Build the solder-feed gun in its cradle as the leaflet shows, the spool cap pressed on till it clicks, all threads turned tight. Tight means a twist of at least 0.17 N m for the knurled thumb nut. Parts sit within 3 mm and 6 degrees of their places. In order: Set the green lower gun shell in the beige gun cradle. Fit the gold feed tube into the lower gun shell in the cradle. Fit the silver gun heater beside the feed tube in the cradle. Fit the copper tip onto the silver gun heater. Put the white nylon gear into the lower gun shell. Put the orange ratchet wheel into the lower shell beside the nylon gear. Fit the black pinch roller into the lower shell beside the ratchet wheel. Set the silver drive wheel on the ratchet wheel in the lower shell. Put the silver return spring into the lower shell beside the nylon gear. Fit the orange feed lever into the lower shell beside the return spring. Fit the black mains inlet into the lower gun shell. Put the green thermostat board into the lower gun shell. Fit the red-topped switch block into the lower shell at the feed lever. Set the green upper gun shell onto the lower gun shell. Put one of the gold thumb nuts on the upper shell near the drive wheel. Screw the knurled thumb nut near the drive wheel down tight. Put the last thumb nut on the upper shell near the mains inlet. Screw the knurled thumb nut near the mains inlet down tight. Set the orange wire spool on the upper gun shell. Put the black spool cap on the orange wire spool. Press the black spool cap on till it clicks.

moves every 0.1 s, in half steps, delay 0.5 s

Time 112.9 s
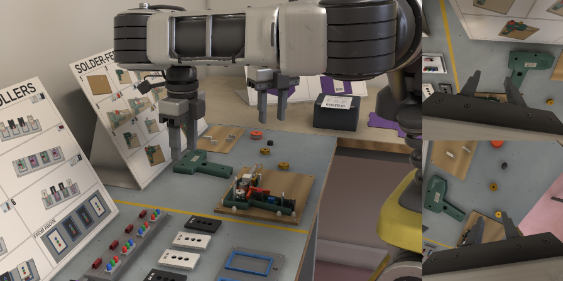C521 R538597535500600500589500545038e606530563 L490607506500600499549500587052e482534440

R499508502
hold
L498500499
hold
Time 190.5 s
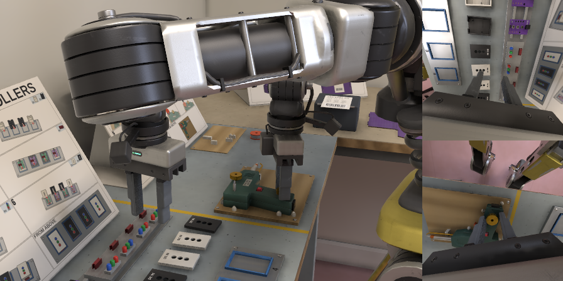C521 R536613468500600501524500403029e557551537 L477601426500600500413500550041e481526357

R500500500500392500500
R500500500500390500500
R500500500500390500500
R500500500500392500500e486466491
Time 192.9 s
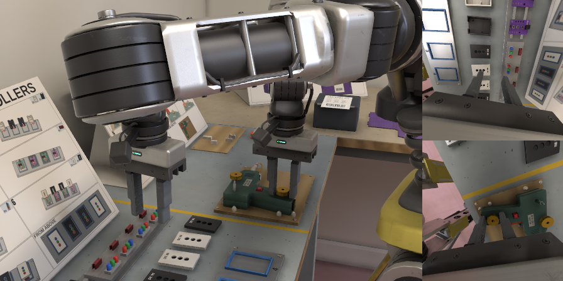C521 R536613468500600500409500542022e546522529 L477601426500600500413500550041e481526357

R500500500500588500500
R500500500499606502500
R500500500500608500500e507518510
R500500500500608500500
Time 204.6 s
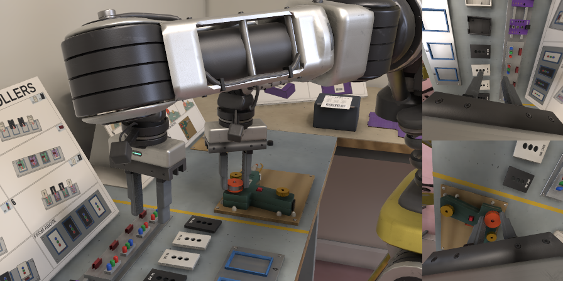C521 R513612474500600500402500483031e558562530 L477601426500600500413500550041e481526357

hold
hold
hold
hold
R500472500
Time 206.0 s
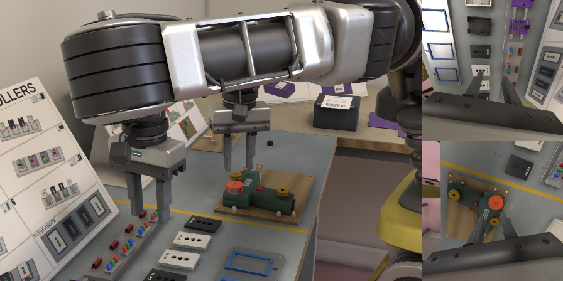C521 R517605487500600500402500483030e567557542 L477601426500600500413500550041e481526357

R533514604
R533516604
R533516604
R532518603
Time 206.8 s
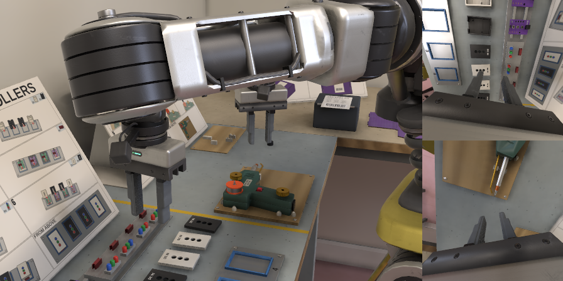C521 R532610533500600500402500482030e601549559 L477601426500600500413500550041e481525357

R508516521
R503504508
hold
hold
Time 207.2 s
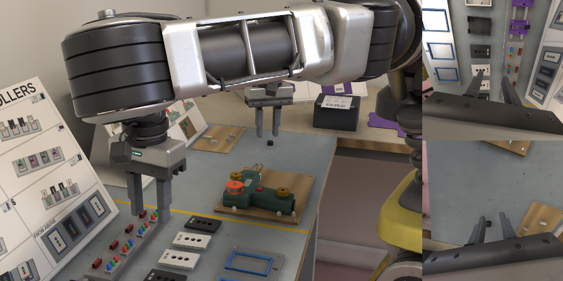C521 R539615554500600499402500481030e610547560 L477601426500600500413500550041e481525357

hold
R500510500
R502520501502500501500
R502524501
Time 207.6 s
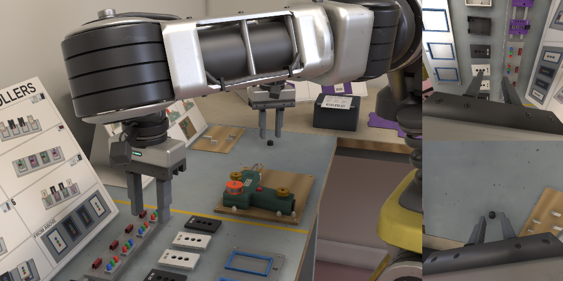C521 R540618559500600500402500481030e611547560 L477601426500600500413500550041e481525357

R500518500
R500512500
hold
hold
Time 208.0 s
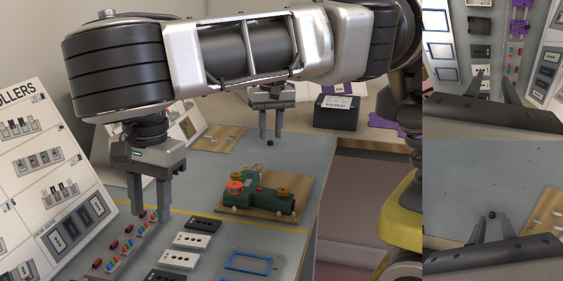C521 R540620559500600500402500481030e611548560 L477601426500600500413500550041e481525357

R500500500500500500479
hold
hold
hold
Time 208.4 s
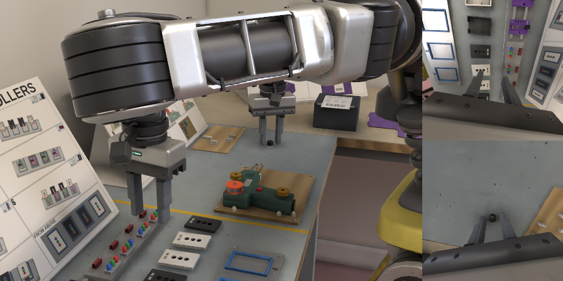C521 R540622559500600500402500481030e610549559 L477601426500600500413500550041e481525357

hold
R498500499500500500494
hold
R500500500
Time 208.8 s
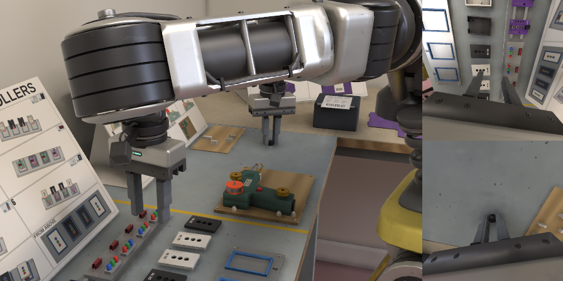C521 R540623559500600500402500481015e610549559 L477601426500600500413500550041e481525357

hold
R501496498
R500474496
R495452487
R484450453
R474456422e471494502
R470468404e456500499
R468476399
R467484396
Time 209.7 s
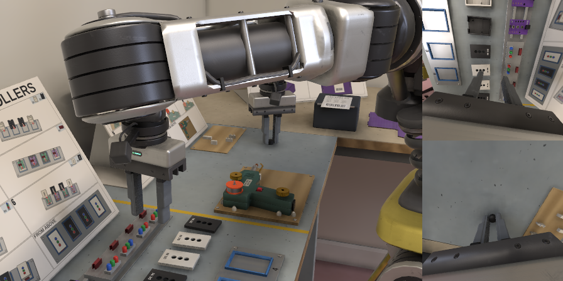C521 R540619558500600501402500481015e611548560 L477601426500600500413500550041e481525357

R466486398498502499500
R466488398
R466488398
R467490396
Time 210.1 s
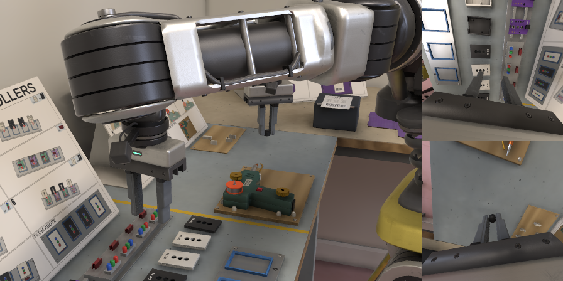C521 R535610540500600501402500481015e602548559 L477601426500600500413500550041e481526357

R467494396
R468496399
R468496399
R468498399
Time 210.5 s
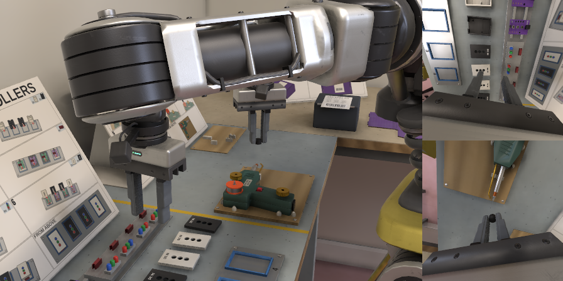C521 R527607518500600500402500482015e586553554 L477601426500600500413500550041e481525357

R470502404
R476504423499502502500
R483506446
R490506473
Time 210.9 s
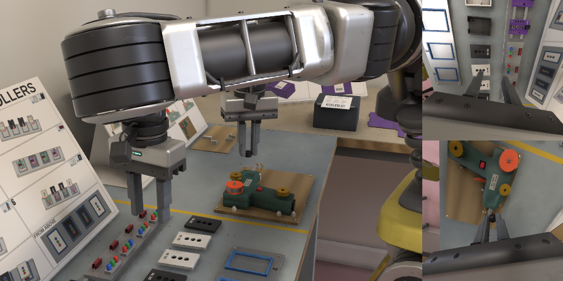C521 R519605495500600500402500482014e568557543 L477601426500600500413500550041e481525357

hold
hold
hold
hold
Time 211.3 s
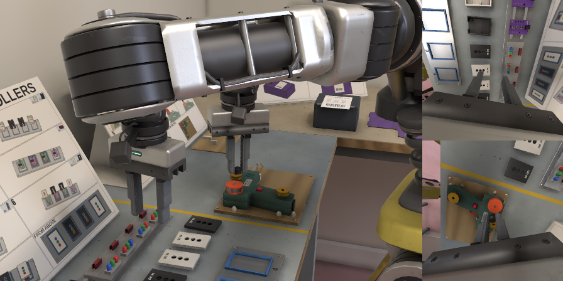C521 R514606476500600500402500483014e557559531 L477601426500600500413500550041e481525357

hold
R499504502
R499508502
R500512500
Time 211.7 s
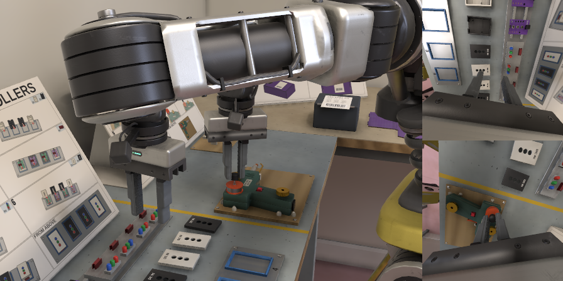C521 R513606474500600500402500483014e557559531 L477601426500600500413500550041e481525357

R500510500
R500508500
hold
hold
hold
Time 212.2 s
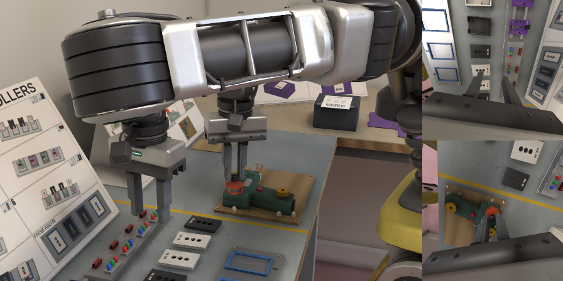C521 R513608474500600500402500483014e557560531 L477601426500600500413500550041e481525357

R500500500501500498510
R500500500501500498504
hold
hold
hold
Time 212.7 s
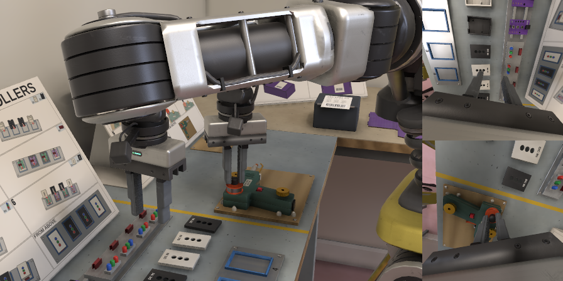C521 R513609474500600500402500483014e557560531 L477601426500600500413500550041e481525357

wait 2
R502490501
R502480501
R500484500
R498492499
hold
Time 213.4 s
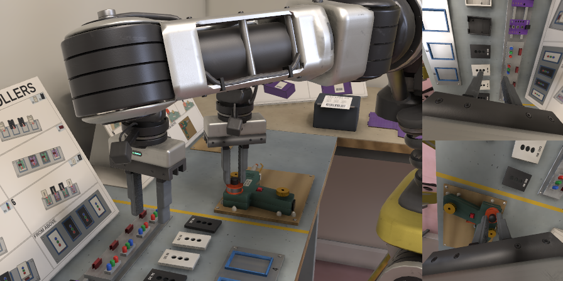C521 R513609474501600500402501483018e557560530 L477601426500600500413500550041e481525357

hold
R500502500500500500481
hold
hold
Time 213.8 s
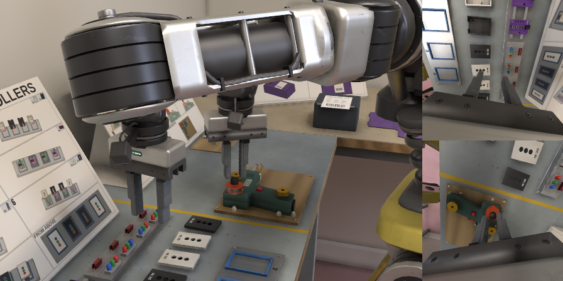C521 R513606474501600500402501483018e556559531 L477601426500600500413500550041e481525357

hold
hold
R500502500
R500506500
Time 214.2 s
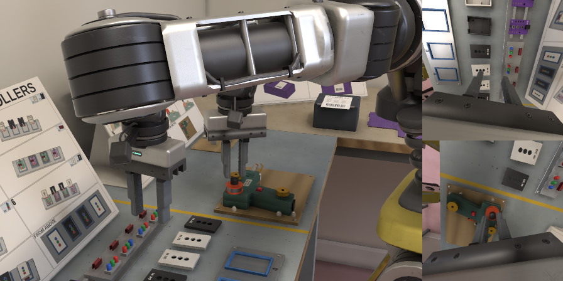C521 R513606474500600500402501483000e556559531 L477601426500600500413500550041e481525357

R500508500
R500506500
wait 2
R502508501
R502514501
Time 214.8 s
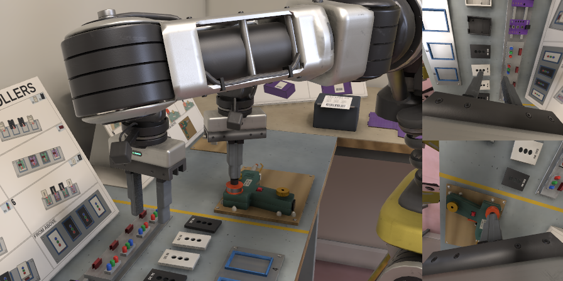C521 R513607474501600500402501483000e557559530 L477601426500600500413500550041e481525357

R502518501
R502520501
R500522500
R500526500
R500530500
R501532503
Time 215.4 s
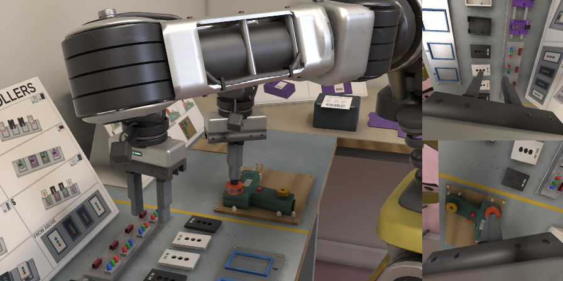C521 R513607474500600500402500482000e557559531 L477601426500600500413500550041e481525357

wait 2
R502506501
R502484505e498486510
R511468534500508500500
R521466563499518502500
R527486583500524500500
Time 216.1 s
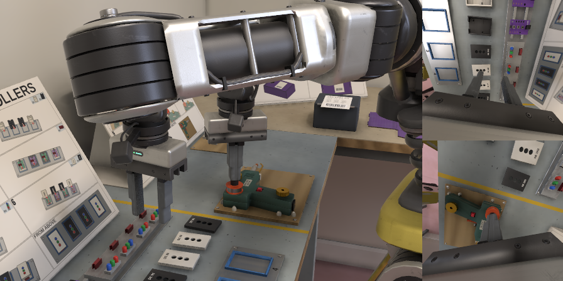C521 R513607474500600500402500482000e557560531 L477601426500600500413500550041e481525357

R530506593500526500500
R530516596500526500500
R532522597500526500500
R531528594500526500500
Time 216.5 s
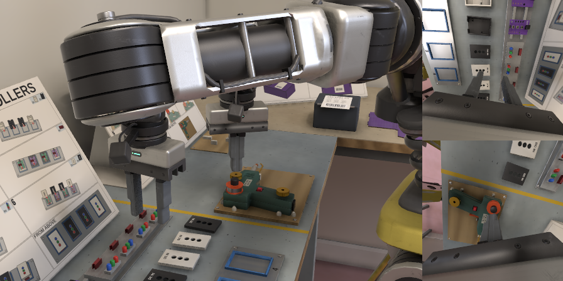C521 R515602481500600500401500489000e560557537 L477601426500600500413500550041e481526357

R530532591500526500500
R527542583500526500500
R522552572500524500500
R513552543501516498500
